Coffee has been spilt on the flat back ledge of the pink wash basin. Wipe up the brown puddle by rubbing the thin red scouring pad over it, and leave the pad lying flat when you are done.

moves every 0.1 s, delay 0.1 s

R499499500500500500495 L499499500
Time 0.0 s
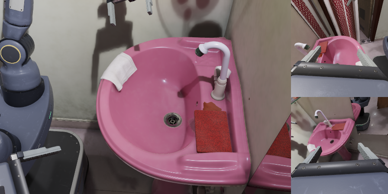C550 R463640316574544551539533414110e363606340 L490638441510539409408539506110e406610492

R504501506499500500500
R511503514498501500486
R520506523497502501500
R526508530496502501478
R531510535495503501500
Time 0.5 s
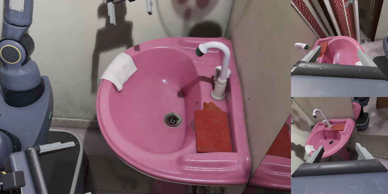C550 R473643326575547547536529412087e363606340 L490638441510539409408539506110e406610492

R532511535494503501491
R532511534494503501500
R532511534495503501491
R532511534495503501500
R533511533495503501491
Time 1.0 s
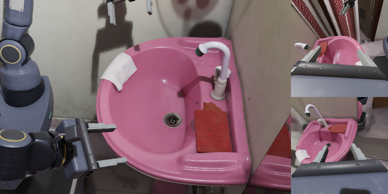C550 R490649343576553538532522408069e369606336 L490638441510539409408539506110e406610492

R533511532495503501500
R534512532495503501495
R535513532495503501500
R536513531494503501500
R536514530494502501500
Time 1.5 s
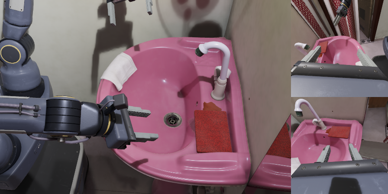C550 R511657362576559528526512404055e388608333 L490638441510539409408539506110e406610492

R536515528495503501500e542503520
R538517526495503501500e543502532
R539517526495503501500e542503541
R537517519495503501500e539507540
R534517515495503501500e535511535
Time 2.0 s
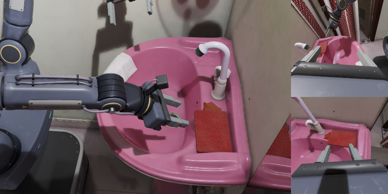C550 R530666374575563520522505403055e410610350 L490638441510539409408539506110e406610492

R529515508496502500500e529512527
R523513503497502500500e524511521
R514508500498501500500e515508513
hold
R500500499
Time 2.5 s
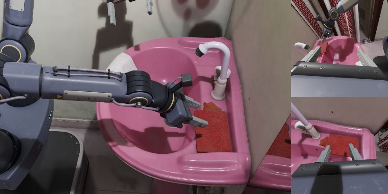C550 R540671377575564515520500402055e420615359 L490638441510539409408539506110e406610492

hold
hold
R499499500
hold
R498498500
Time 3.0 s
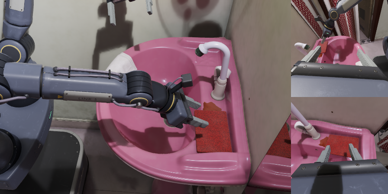C550 R540671377575564515519500402055e420615359 L490638441510539409408539506110e406610492

R498498499
hold
hold
hold
R510506499499500503500e514508509
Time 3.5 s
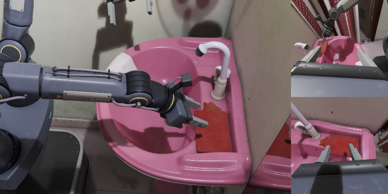C550 R540671376575564515519500402055e420615359 L490638441510539409408539506110e406610492

R521513499499501506500e527518518
R527521500499500508500e535527519
R525524499498500508500
R519525498498500507500
R512523499499500505500
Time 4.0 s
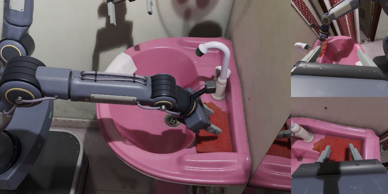C550 R552682376566574513519500402055e436627366 L490638441510539409408539506110e406610492

R506519499
R502514500
R500509501
R499506503
R499505511
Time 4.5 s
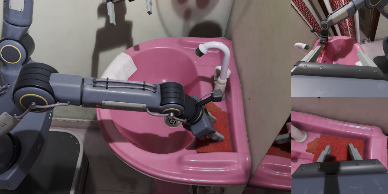C550 R554689376565575513519500402055e439631367 L490637441510539409408539506110e406610492

R499503519
R499503521
R499503514
R497504499e500501505
R496503484
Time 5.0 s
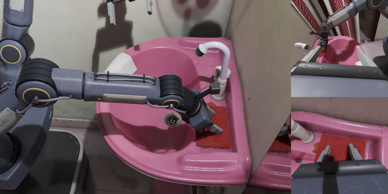C550 R554689382565575513520500402055e438631371 L490638441510539409408539506110e406610492

R497503476
R500503479
R501504498 L499500499
R500503516
R500503531
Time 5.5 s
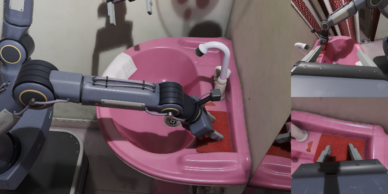C550 R554688381565575513519500402055e438631370 L490638441510539409408539506110e406610492

R500504534
R500504527 L500499500
R500503516
R497503498e500501505
R496503482
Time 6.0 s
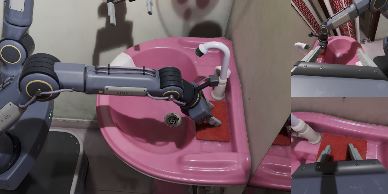C550 R554689389565575513519500402055e438632377 L490638441510539409408539506110e406610492

R497503469 L498499499
R499503464
R500504469 L499499499
R500504475
R500504484
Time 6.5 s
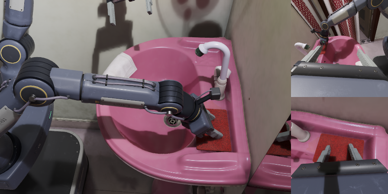C550 R553689376565575513519500402055e438631369 L490638441510539409408539506110e406610493

hold
hold
hold
R500493497
R498482497500501500528 L499499499
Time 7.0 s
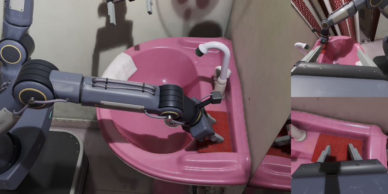C550 R554687374564576513519500402055e438631369 L490638441510539409408539506110e406610493

R488468500501500496500
R476459500501500492540 L498499499
R466460498501500491540
R461465497502500491540
R461472496502500492528
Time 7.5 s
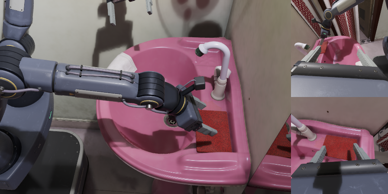C550 R541670374573566514519500402096e420615365 L490638441510539409408539506110e406610492

R465478496501500493500
R470484497501500494500
R478490498501500496500e477489495
R487494498e488494499
Re497499501
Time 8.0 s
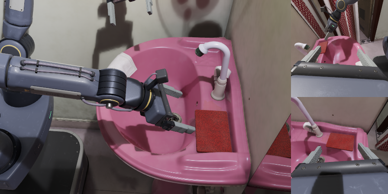C550 R527662373579559515519500402110e405607361 L490638441510539409408539506110e406610493

hold
hold
hold
hold
hold
